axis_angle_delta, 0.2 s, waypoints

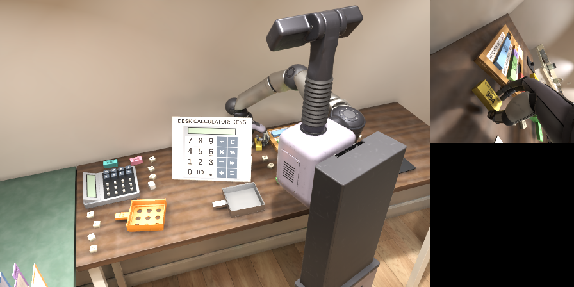R 488 -186 27, -10 7 -99, -57 -82 0, 31, tips 12 17 105, 20 61 105, 5 61 106, -8 34 55. Base. Camera -524 681 995, 68 -44 -59, -57 -82 -5

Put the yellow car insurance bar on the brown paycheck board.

position: 0.0 0.0 -0.6; rotation: -0.54 -0.59 0.60 0.4; gripper: 2.2; thumb: 0.0 0.5 0.0; index: 0.0 -0.5 0.0; middle: 0.0 -0.6 0.0; ring: -0.1 0.0 0.0
base: 0.0 -0.1 0.0
